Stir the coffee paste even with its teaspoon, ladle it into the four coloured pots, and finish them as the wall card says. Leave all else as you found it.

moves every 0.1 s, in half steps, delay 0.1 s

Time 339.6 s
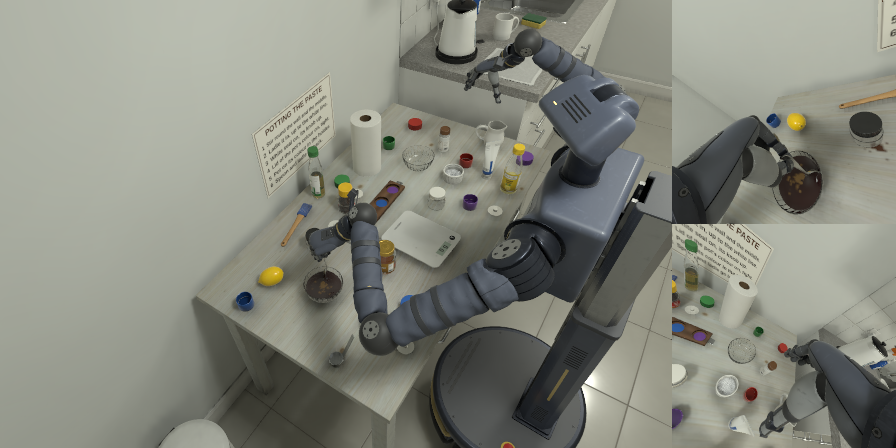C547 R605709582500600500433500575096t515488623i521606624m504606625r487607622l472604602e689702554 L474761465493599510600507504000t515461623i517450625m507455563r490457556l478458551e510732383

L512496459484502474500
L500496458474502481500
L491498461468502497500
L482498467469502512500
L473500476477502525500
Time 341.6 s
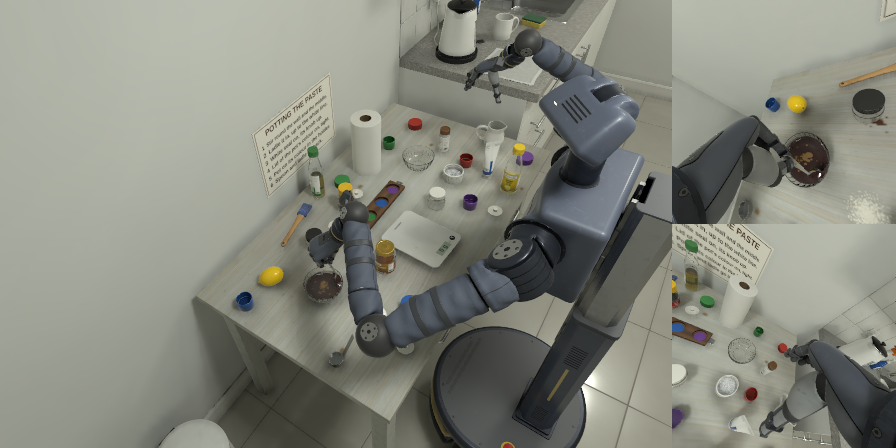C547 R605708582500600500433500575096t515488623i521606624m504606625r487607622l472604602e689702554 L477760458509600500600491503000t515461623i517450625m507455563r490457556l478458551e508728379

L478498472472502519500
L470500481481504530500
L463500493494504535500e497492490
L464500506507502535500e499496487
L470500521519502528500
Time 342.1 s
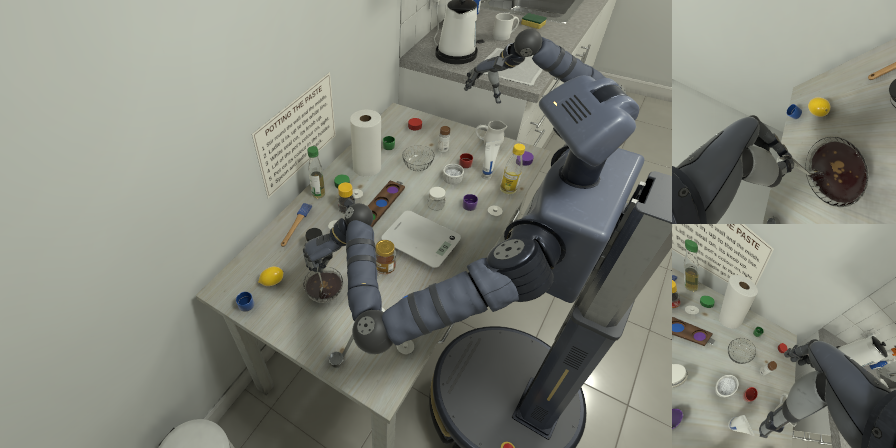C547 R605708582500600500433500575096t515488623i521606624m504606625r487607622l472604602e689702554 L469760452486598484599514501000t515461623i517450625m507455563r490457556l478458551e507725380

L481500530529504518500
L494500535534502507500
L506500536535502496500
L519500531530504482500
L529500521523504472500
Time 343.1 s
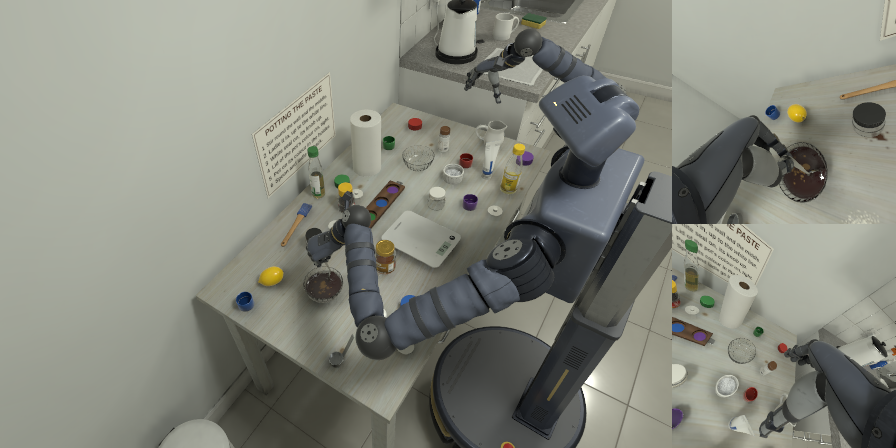C547 R605708582500600500434500575096t515488623i521606624m504606625r487607622l472604602e689702554 L474761460501600507600499504000t515461623i517450625m507455563r490457556l478458551e508728378

L488506476478500514500e494488505
L481502489487500518500
L478500499499500519500
L485500511511500513500
L496500516516500504500
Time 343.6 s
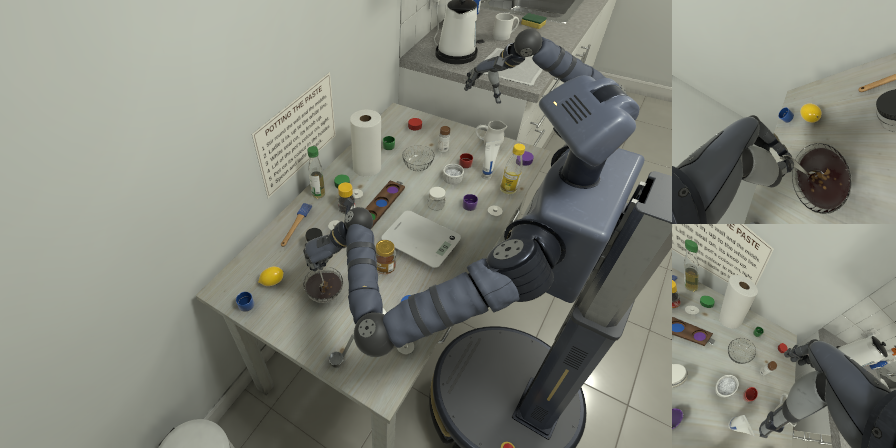C547 R605709582500600500433500575096t515488623i521606624m504606625r487607622l472604602e689702554 L469763456488599496599512503000t515461623i517450625m507455563r490457556l478458551e507726379

L507500515515500496500
L515500511511502488500
L517500500502502484500
L515498489491500486500
L506498485485500494500
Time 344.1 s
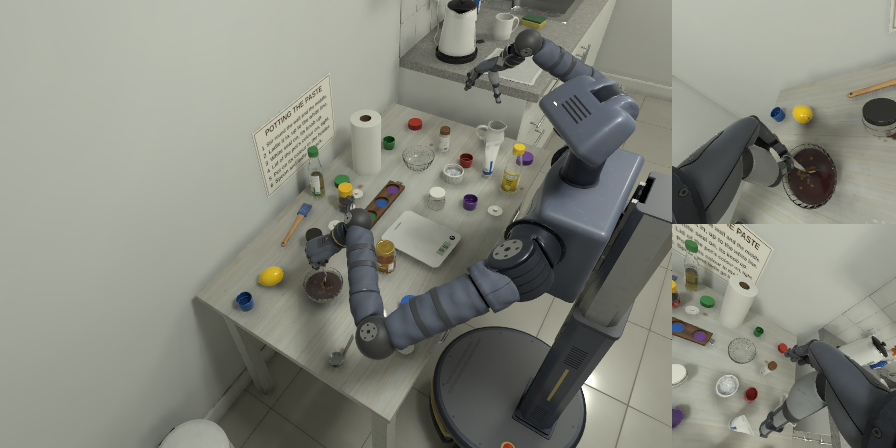C547 R605708582500600500433500575096t515488623i521606624m504606625r487607622l472604602e689702554 L472763459496600503600504504000t515461623i517450625m507455563r490457556l478458551e508727378

L496498482483500503500
L491500486487500508500
L490500493493500510500
L494500498497500508500
hold
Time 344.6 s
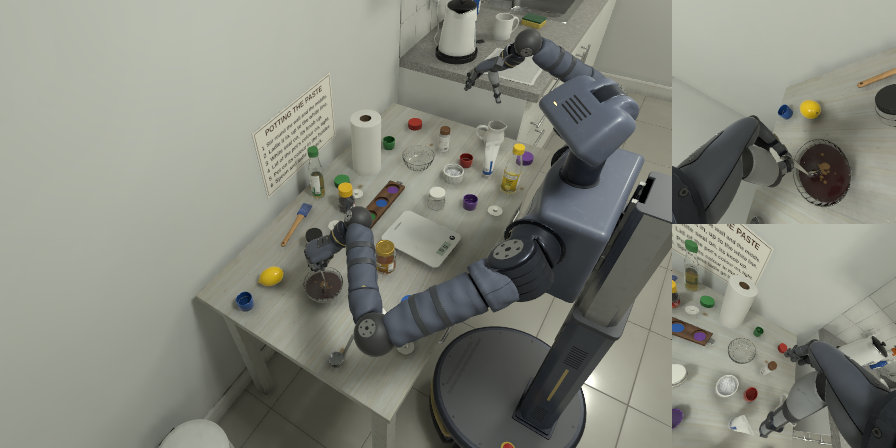C547 R605708582500600500433500575096t515488623i521606624m504606625r487607622l472604602e689702554 L471763455492599493600508503000t515461623i517450625m507455563r490457556l478458551e507726379

hold
hold
hold
hold
hold
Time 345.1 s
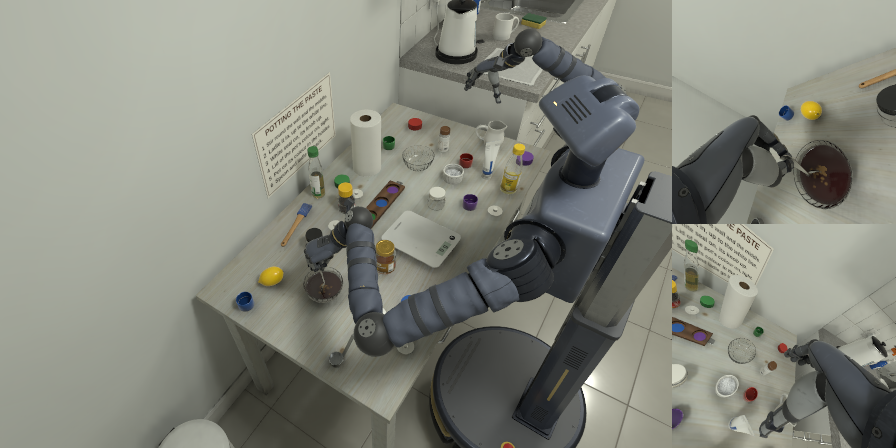C547 R605708582500600500433500575096t515488623i521606624m504606625r487607622l472604602e689702554 L470763455491599493600509503000t515461623i517450625m507455563r490457556l478458551e507726379

hold
hold
L488500496
L476498492500500503500
L463496500503500507500
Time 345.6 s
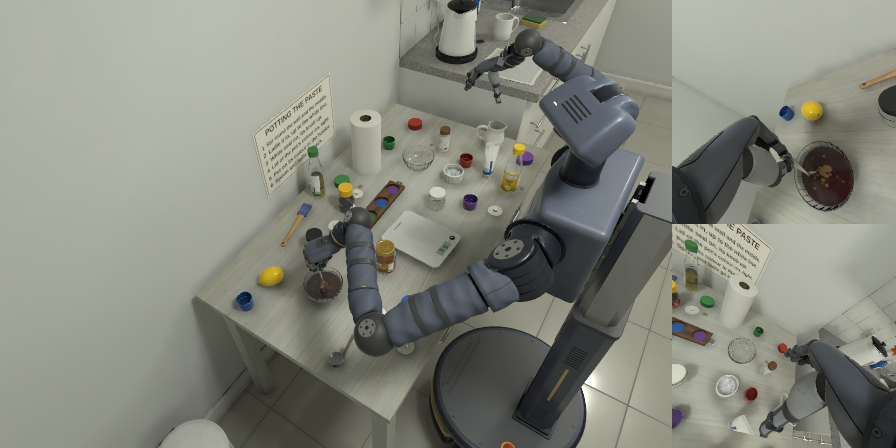C547 R605708582500600500433500575096t515488623i521606624m504606625r487607622l472604602e689702554 L469763455491599492600509503000t515461623i517450625m507455563r490457556l478458551e507726379

L459494512505502511500
L473492530511502513500
L496492539519500511500e500504510
L520492534528500505500
L535492523531502498500
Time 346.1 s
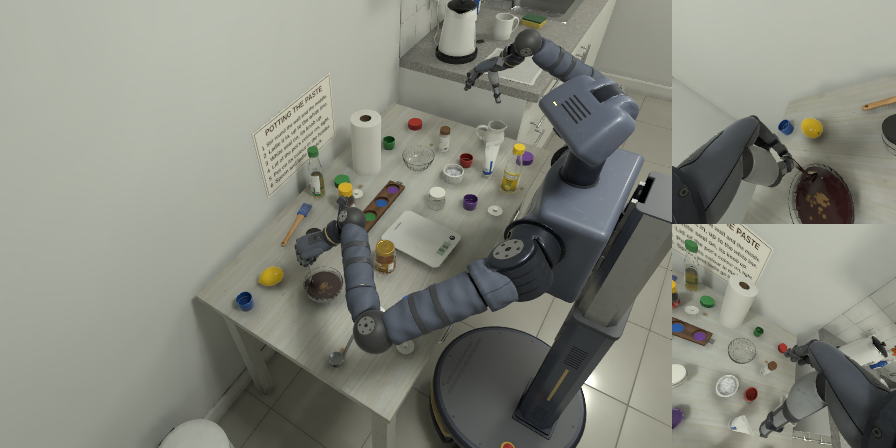C547 R605709582500600500434500575096t515488623i521606624m504606625r487607622l472604602e689702554 L463761461482598503598517504000t515461623i517450625m507455563r490457556l478458551e507726381

L543496509526502484500
L541498498517502473500
L537500490501502468500
L533500482487502471500
L524498473475504477500
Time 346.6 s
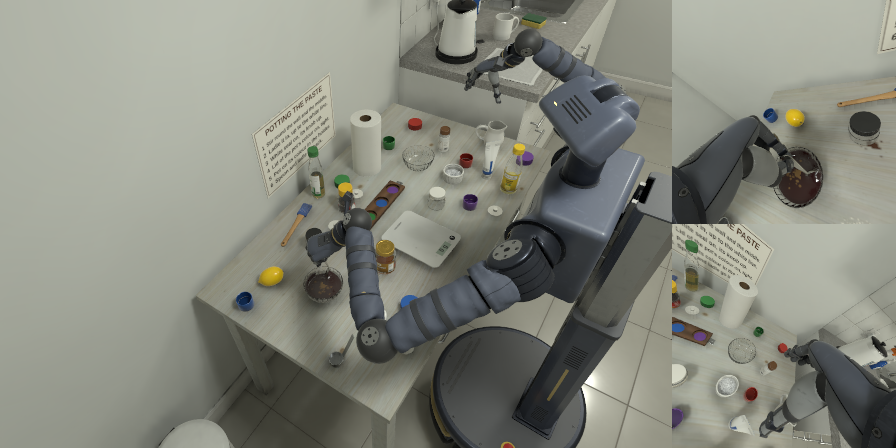C547 R605708582500600500433500575096t515488623i521606624m504606625r487607622l472604602e689702554 L474760462501599516600498504000t515461623i517450625m507455563r490457556l478458551e508727376

L513498465468504487500
L499498464464502501500
L485500467466502513500
L473500476475502524500e492484504
L466500485487502532500
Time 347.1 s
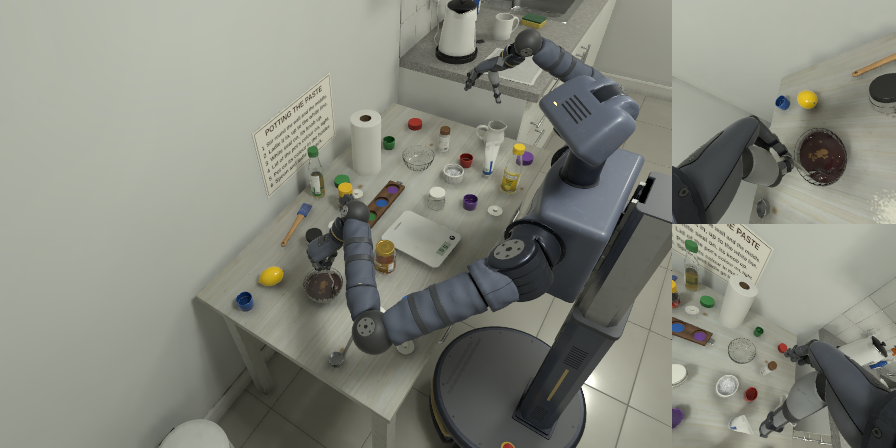C547 R605708582500600500433500575096t515488623i521606624m504606625r487607622l472604602e689702554 L474760453503599488600498504000t515461623i517450625m507455563r490457556l478458551e506724379

L464500499500504534500
L466500513511504533500
L475500524524502525500
L484500533531502515500
L499500536535502503500
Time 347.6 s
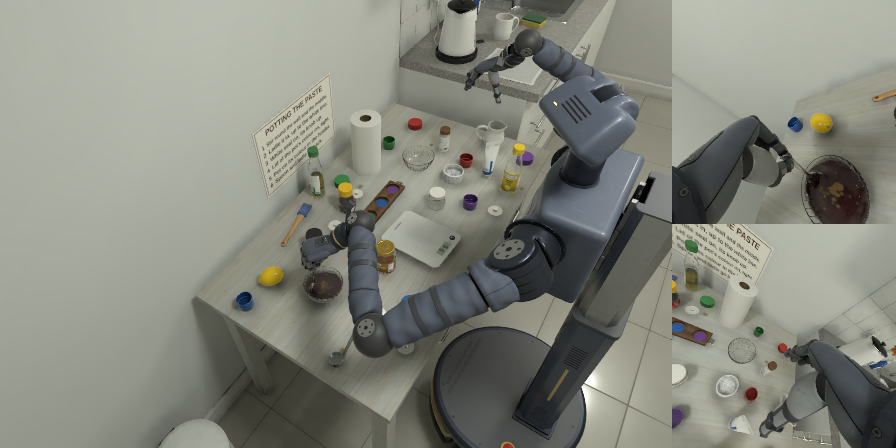C547 R605708582500600500433500575096t515488623i521606624m504606625r487607622l472604602e689702554 L465760456476597497597524503000t515461623i517450625m507455563r490457556l478458551e507724377

L511500535534504490500t508470484i506527485
L525500528526504477500
L532500518517502470500
L536500504505502466500e496490499
L536500491492504467500
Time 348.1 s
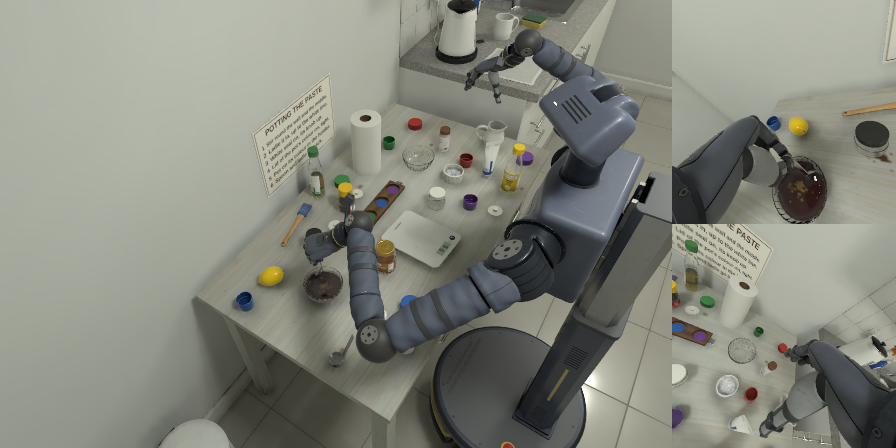C547 R605708582500600500433500575096t515488623i521606624m504606625r487607622l472604602e689702554 L471760464492598519600507505000t516461623i517450625m507455563r490457556l478458551e508726375

L529498477480504473500
L521498468470502481500
L504498464465502494500
L491498464465502507500
L479500470472502519500
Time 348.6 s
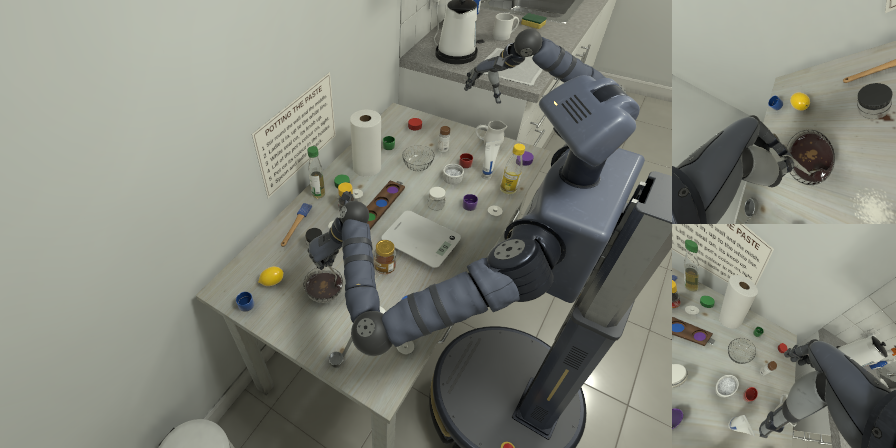C547 R605708582500600500433500575096t515488623i521606624m504606625r487607622l472604602e689702554 L476760456508600496600493504000t516461623i517450625m507455563r490457556l478458551e506723378

L471500479480502528500
L464500491493504534500
L462500505504504535500
L470500518518502530500
L479500529528502520500
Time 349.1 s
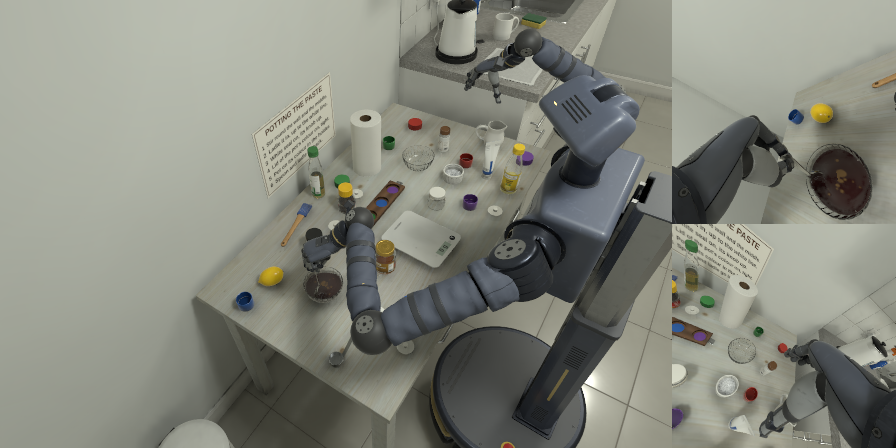C547 R605708582500600500433500575096t515488623i521606624m504606625r487607622l472604602e689702554 L467760453481597488598519502000t516461623i517450625m507455563r490457556l478458551e506722378

L493500534533504506500e505506486
L507502532531502495500e504504488
L523510519520502482500
L531516505505502472500
L529512494495500472500
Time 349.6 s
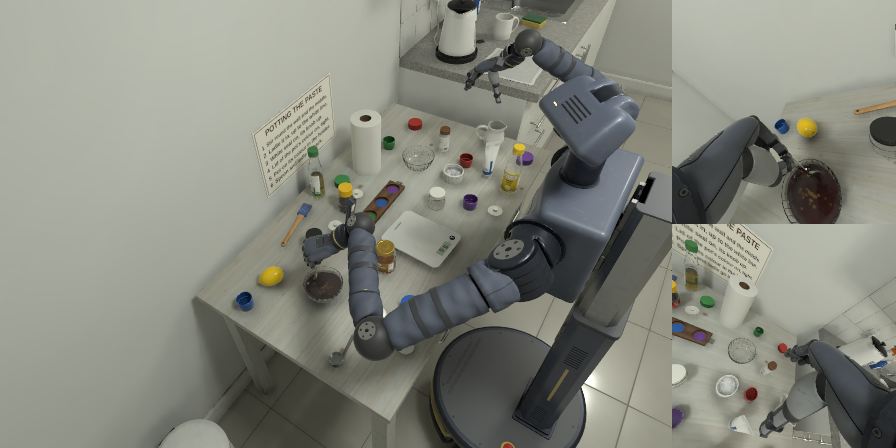C547 R605708582500600500434500575096t515488623i521606624m504606625r487607622l472604602e689702554 L468762460484598511599516504000t516461623i517450625m507455563r490457556l478458551e507724376

L522504486488500476500
L511500481482500487500
L501500481481502499500
L491500486486502509500
L483498493493500517500
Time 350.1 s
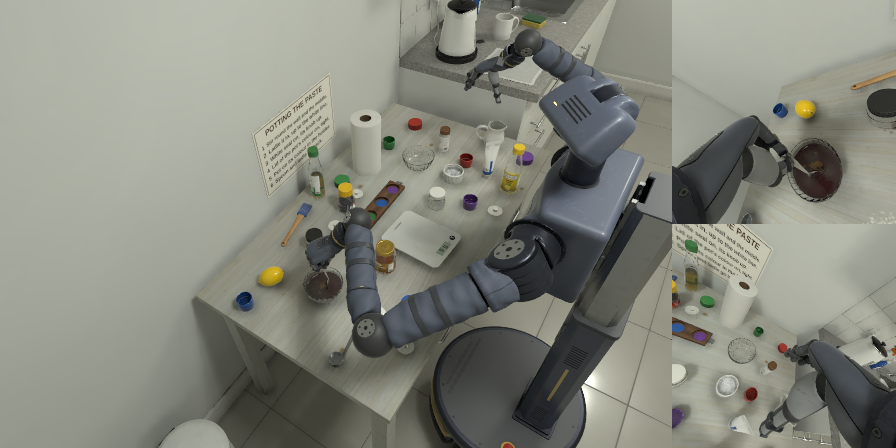C547 R605708582500600500434500575096t515488623i521606624m504606625r487607622l472604602e689702554 L472763456496600498600504503000t516461623i517450625m507455563r490457556l478458551e506723377

L484500506506500516500
L489500515515500511500
L500500517517500500500
L509500514514500491500
L516500504506500485500
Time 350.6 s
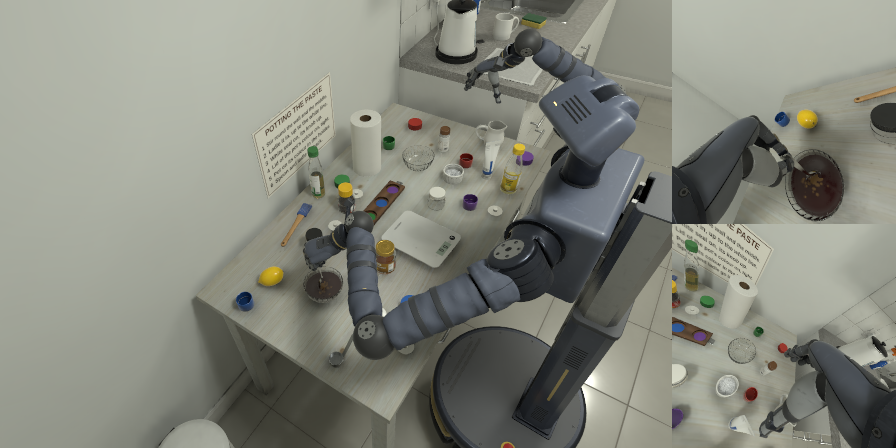C547 R605708582500600500433500575096t515488623i521606624m504606625r487607622l472604602e689702554 L469763459489599506599511504000t516460623i517450625m507455563r490457556l478458551e507724376

L518500496497500483500
L514500491491500489500
L507498490490500493500
Le495490504
L501500498
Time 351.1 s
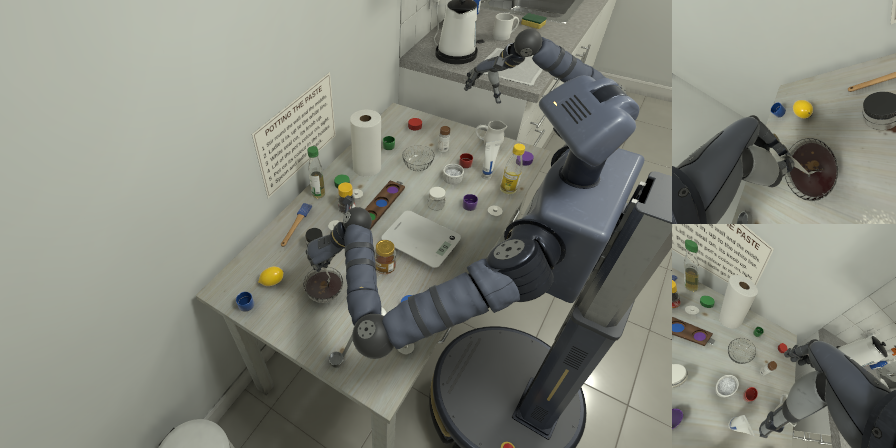C547 R605708582500600500433500575096t515488623i521606624m504606625r487607622l472604602e689702554 L473763457499600502600501504000t516460623i517450625m507455563r490457556l478458551e507724377

hold
hold
hold
hold
hold
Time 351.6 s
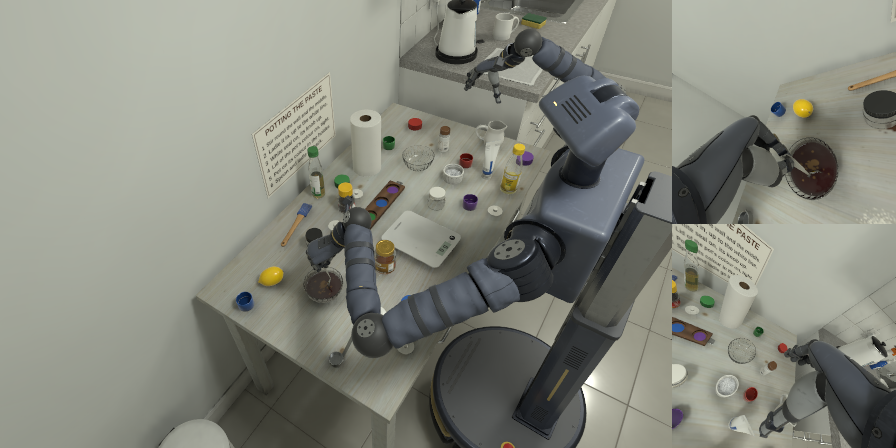C547 R605708582500600500433500575096t515488623i521606624m504606625r487607622l472604602e689702554 L473763457499600502600501504000t516460623i517450625m507455563r490457556l478458551e506723377

hold
hold
hold
L501500498
L505500489497502500500t506470484i506528484
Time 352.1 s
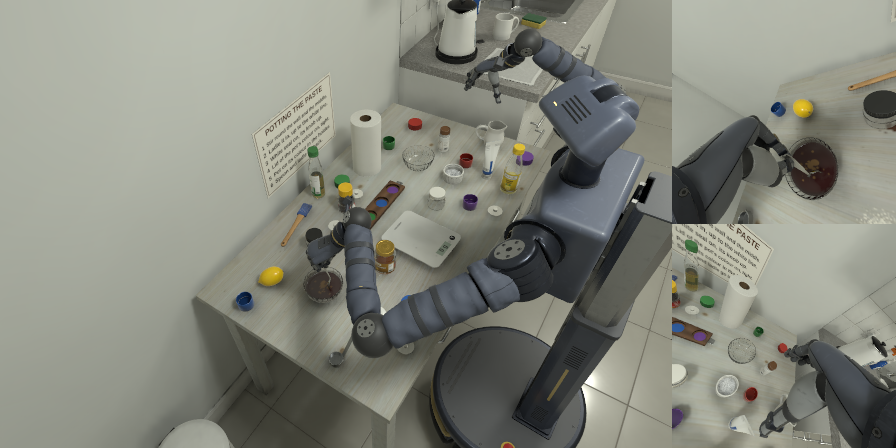C547 R605708582500600500433500575096t515488623i521606624m504606625r487607622l472604602e689702554 L473763457499600502600501504000t516460623i517450625m507455563r490457556l478458551e506723377

L509498477
L501496464494500498500
L490492456490498500500
L472492470488500506500
L460492491488502513500
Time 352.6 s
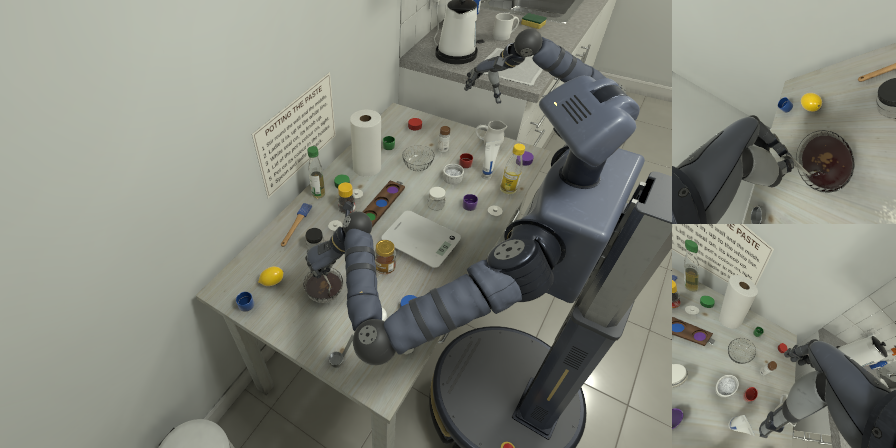C547 R605708582500600500433500575096t515488623i521606624m504606625r487607622l472604602e689702554 L473762449498600496600502504000t516460623i517450625m507455563r490457556l478458551e507721372

L460492518494500523500
L470494535505500528500
L486496544517502524500
L498496543526502516500
L509498539530502502500
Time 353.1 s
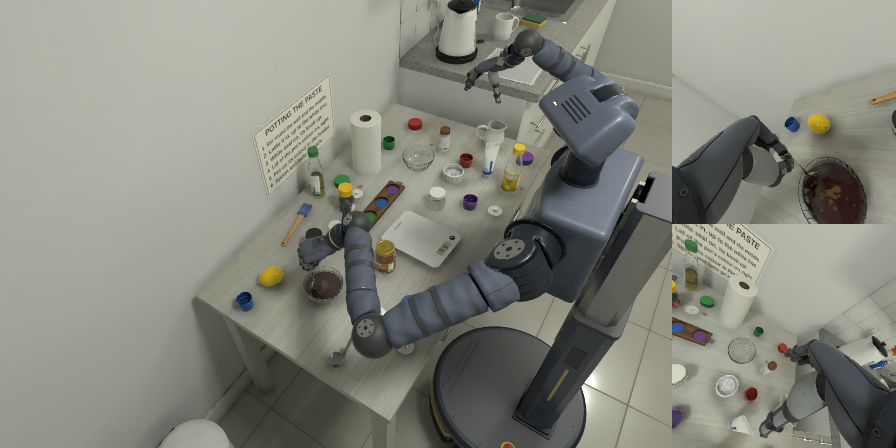C547 R605709582500600500433500575096t515488623i521606624m504606625r487607622l472604602e689702554 L464760456479598500598521503000t516460623i517450625m507455563r490457556l478458551e506722376

L518498533531502488500e504504491
L528500523525502476500e502498487
L534500515515502469500e500496493
L537500500500504466500
L535500486487504466500
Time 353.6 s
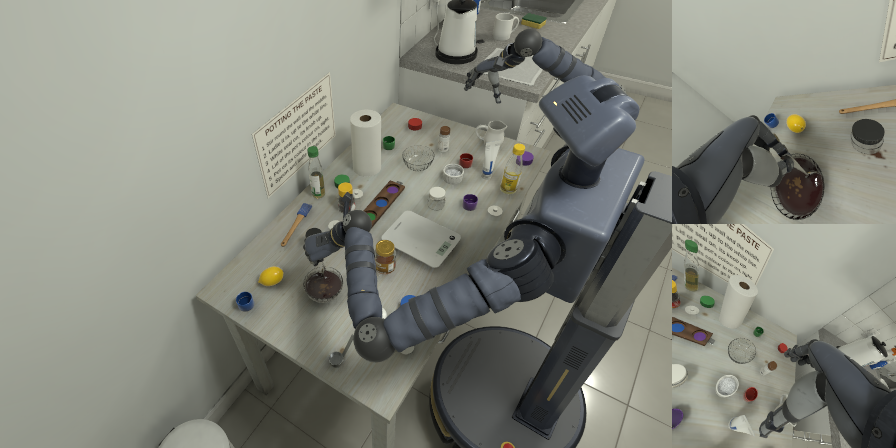C547 R605708582500600500433500575096t515488623i521606624m504606625r487607622l472604602e689702554 L472760464496598520600503505000t516460623i517450625m507455563r490457556l478458551e507724375

L526500474476504475500
L516500467469504485500
L502498462465502497500
L490498463466502510500
L475498472472502522500
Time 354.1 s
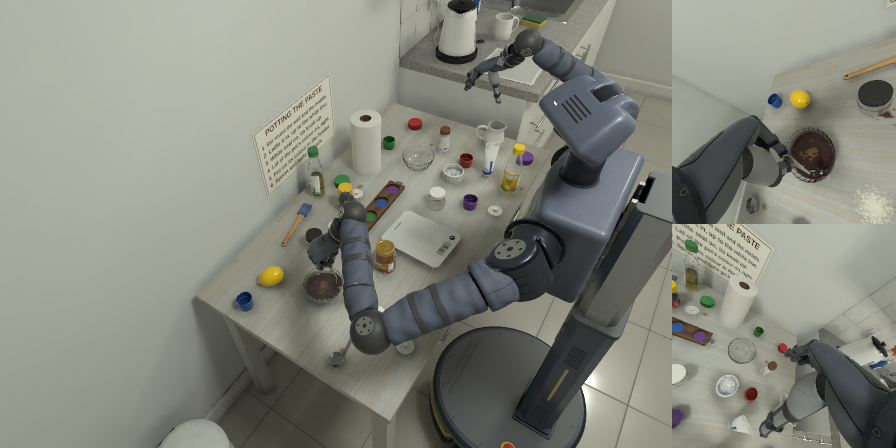C547 R605709582500600500433500575096t515488623i521606624m504606625r487607622l472604602e689702554 L476760455510599495599490504000t516460623i517450625m507455563r490457556l478458551e505721377

L468500482482502529500
L464500496495502534500
L464500509507504535500
L470500521521504530500e504504488
L481500530530504519500e505504486
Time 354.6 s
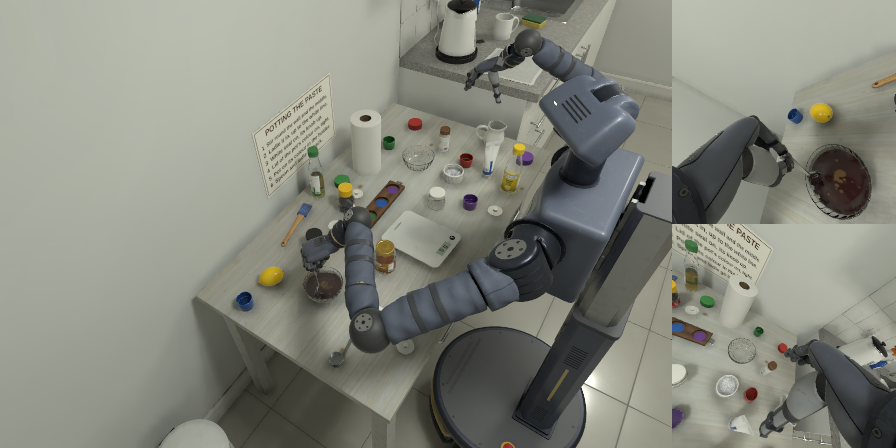C547 R605708582500600500433500575096t515488623i521606624m504606625r487607622l472604602e689702554 L467760453483598489598518502000t516460623i517450625m507455563r490457556l478458551e505720378

L494500535534502507500
L506500536535502496500
L519500531530504482500
L531500522521504471500
L536500509509502467500
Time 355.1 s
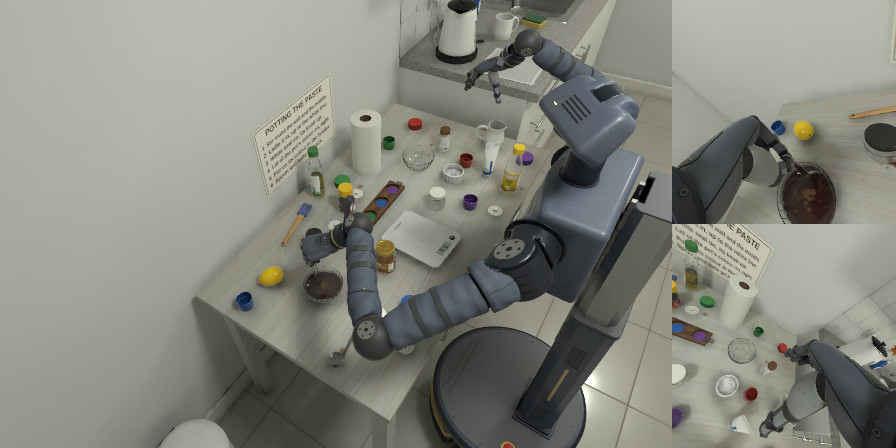C547 R605708582500600500433500575096t515488623i521606624m504606625r487607622l472604602e689702554 L468760463486597517599514505000t516460623i517450625m507455563r490457556l478458551e506722375

L537500497497502466500
L530500482484502471500
L519502474474504481500
L498508472473502500500
L483514473474502516500
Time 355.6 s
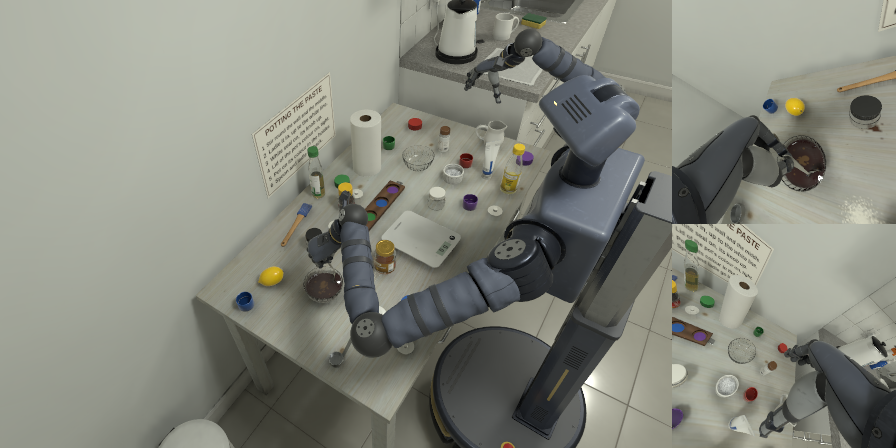C547 R605708582500600500433500575096t515488623i521606624m504606625r487607622l472604602e689702554 L476761459509599507600491503000t516460623i517450625m507455563r490457556l478458551e506721376

L474512481482500524500
L474506491492500524500e498496499
L480502503504500518500
L486498512512500514500
L497500518518500503500
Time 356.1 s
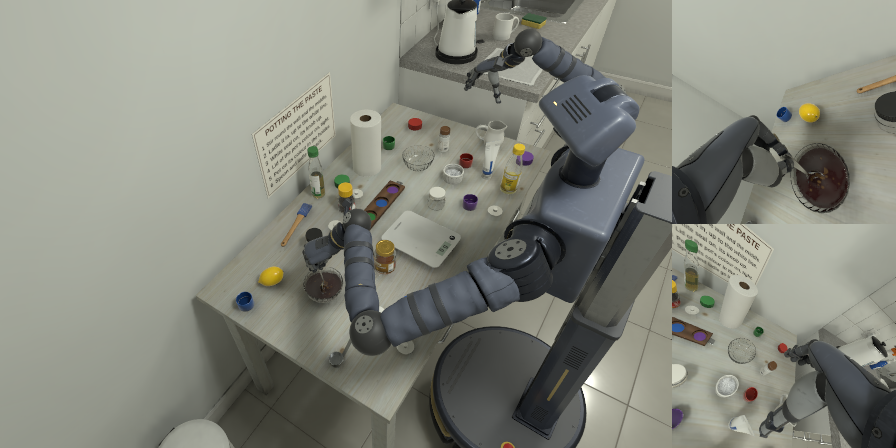C547 R605708582500600500433500575096t515488623i521606624m504606625r487607622l472604602e689702554 L469763456491600499599509504000t516460623i517450625m507455563r490457556l478458551e505720377

L510500517516502492500
L517500507508500486500
L518498496497500483500
L512500487488500489500
L503498482482500497500
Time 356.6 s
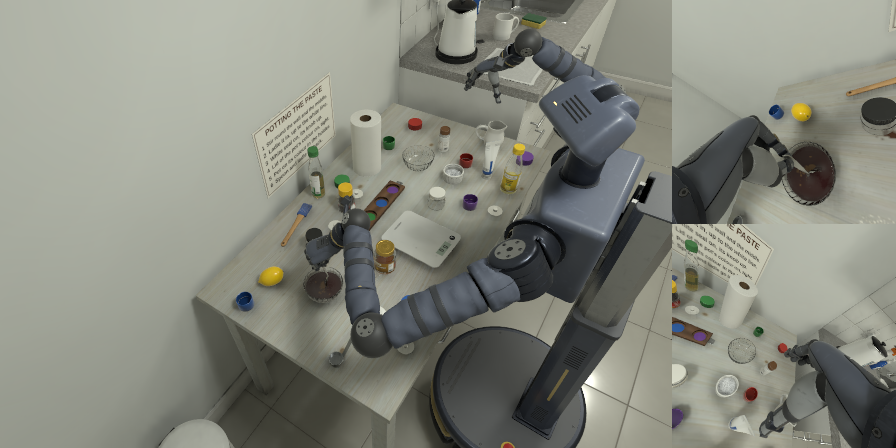C547 R605708582500600500434500575096t515488623i521606624m504606625r487607622l472604602e689702554 L472763458499600505600501504000t516460623i517450625m507455563r490457556l478458551e506721376

L491500486484502508500
L483500493493502517500
L483500503506500516500
L489500512515500511500
L500500517516500502500
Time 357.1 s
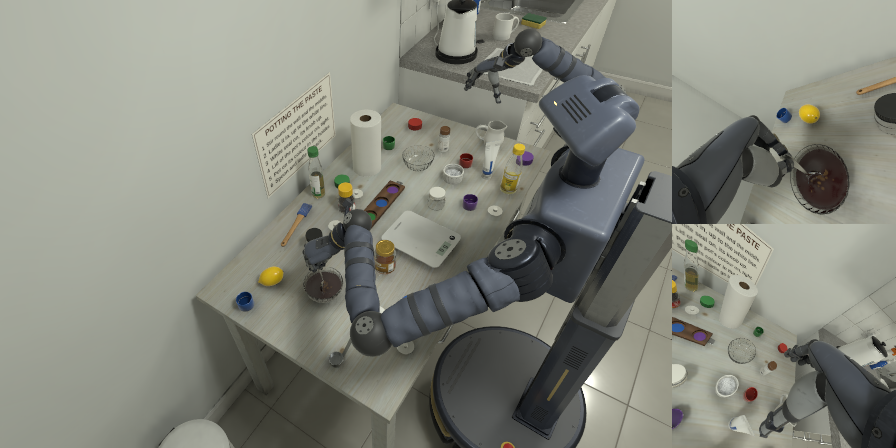C547 R605708582500600500433500575096t515488623i521606624m504606625r487607622l472604602e689702554 L469763457490600500599510503000t516460623i517450625m507455563r490457556l478458551e505720376

L510500517514500491500
L517500507506500485500
L518500496497500483500e496490499
L513498489492500487500
L507498487490500493500
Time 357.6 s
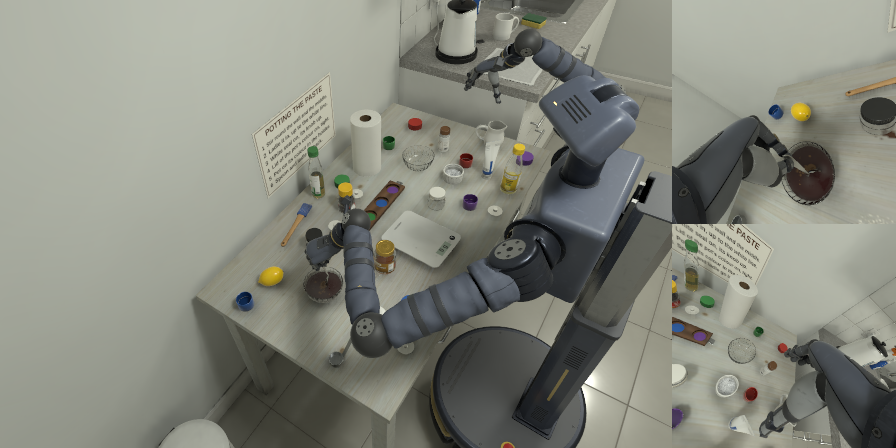C547 R605709582500600500433500575096t515488623i521606624m504606625r487607622l472604602e689702554 L472763459499600506600500504000t516460623i517450625m507455563r490457556l478458551e506721376

L503500492492500497500
hold
hold
hold
hold
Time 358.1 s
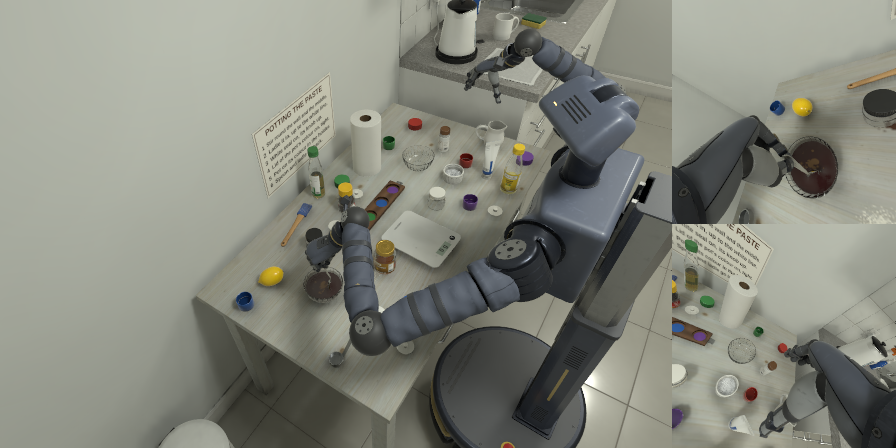C547 R605708582500600500434500575096t515488623i521606624m504606625r487607622l472604602e689702554 L473763457501600502600498504000t516460623i517450625m507455563r490457556l478458551e505720376

hold
hold
hold
hold
hold
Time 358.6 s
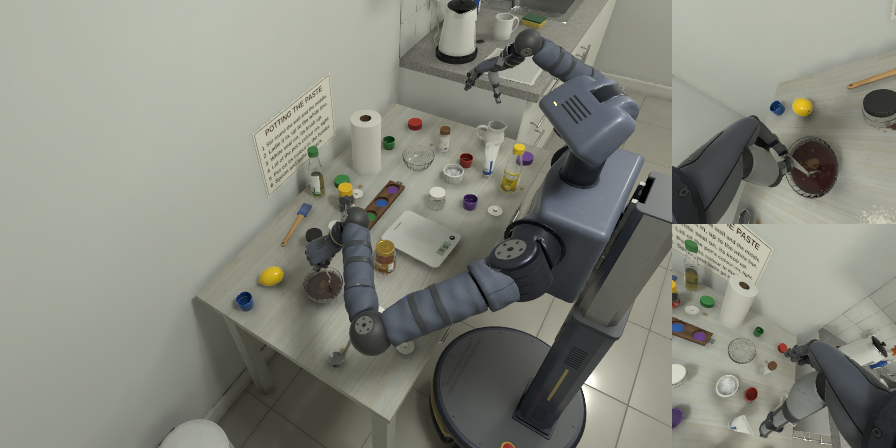C547 R605708582500600500433500575096t515488623i521606624m504606625r487607622l472604602e689702554 L473763457501600502600498504000t516460623i517450625m507455563r490457556l478458551e505720376

hold
hold
L504500488498500499500
L506498475497500500500
L497496463494500501500
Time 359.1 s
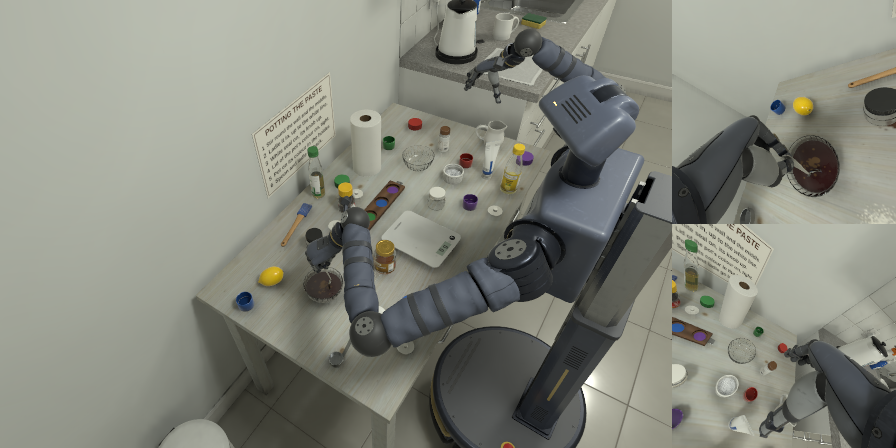C547 R605709582500600500433500575096t515488623i521606624m504606625r487607622l472604602e689702554 L473763455502600501600498504000t516460623i517450625m507455563r490457556l478458551e505720376

L485494459490502503500
L469492475489502509500
L460492498490500517500
L464492523498500526500
L476492537508502530500
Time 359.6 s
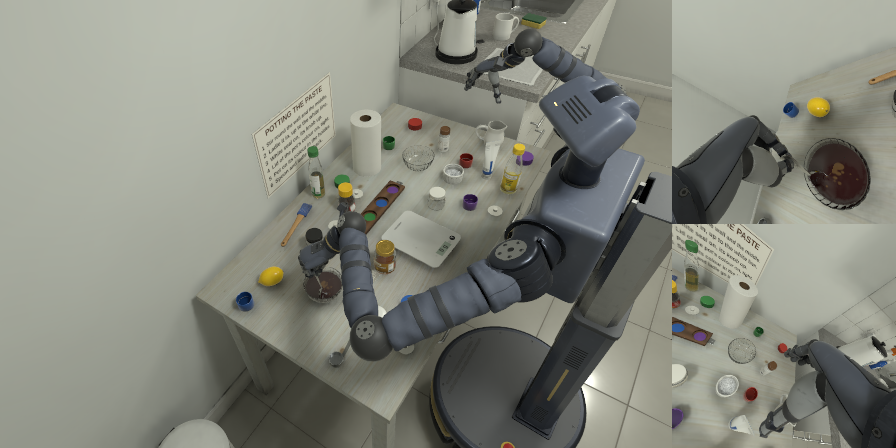C547 R605708582500600500434500575096t515488623i521606624m504606625r487607622l472604602e689702554 L466761450492599493600508503000t516460623i517450625m507455563r490457556l478458551e505718373

L492494541520502524500
L504496542529502514500
L515498538531502498500e505508494
L524500532529502484500e503502492
L529500521520502472500e501498491
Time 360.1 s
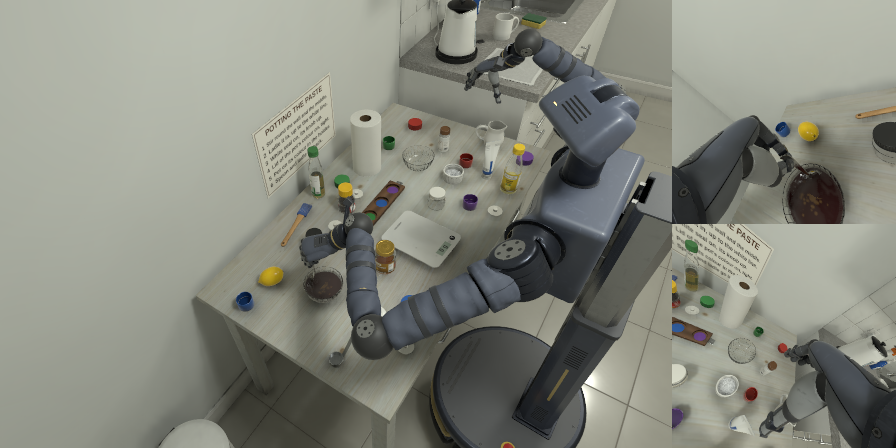C547 R605708582500600500434500575096t515488623i521606624m504606625r487607622l472604602e689702554 L466760461482597514598518505000t516460623i517450625m507455563r490457556l478458551e506721375

L536502509509504467500e499496494
L536500494497504466500
L533500482485502469500
L523498472472502477500
L512498467467504488500
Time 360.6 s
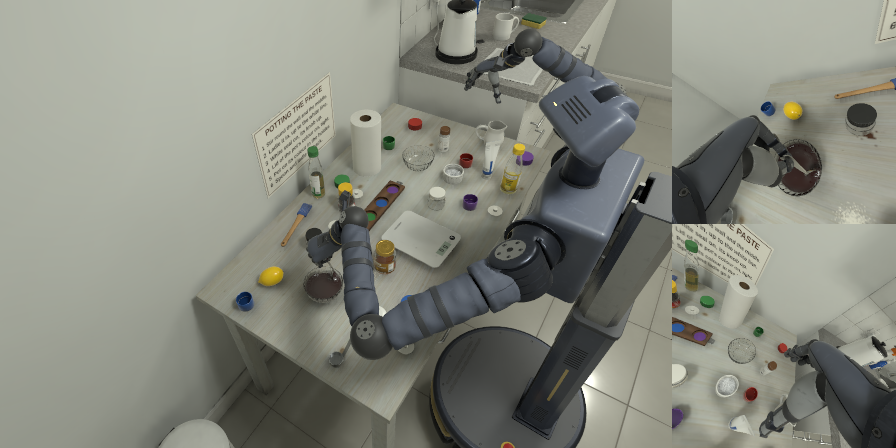C547 R605708582500600500433500575096t515488623i521606624m504606625r487607622l472604602e689702554 L476760461509599513599490504000t516460623i517450625m507455563r490457556l478458551e505720374

L499498464466504500500
L487500466467502511500
L474500474475502524500
L465500484485502534500
L462500498499504536500
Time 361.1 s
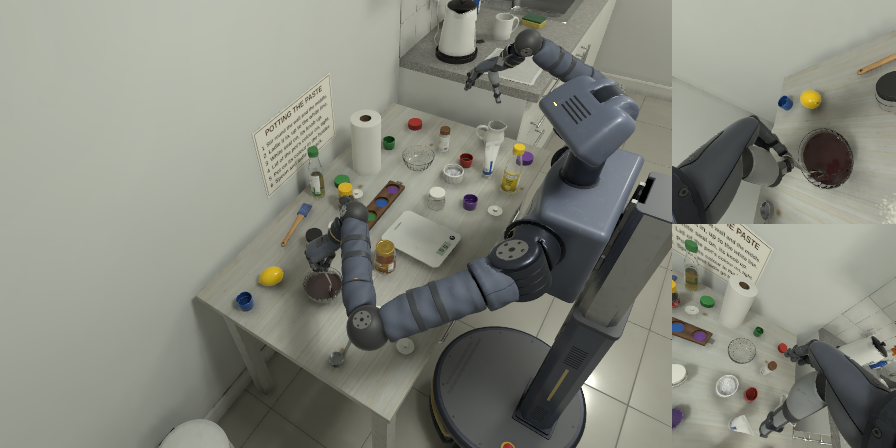C547 R605708582500600500434500575096t515488623i521606624m504606625r487607622l472604602e689702554 L472760452500599487600501503000t516460623i517450625m507455563r490457556l478458551e504717378

L465500511513504534500
L475500524524502525500e504502488
L485500534531502515500e505506489
L498498538535504503500e507510487
L511500535533504492500e507510487
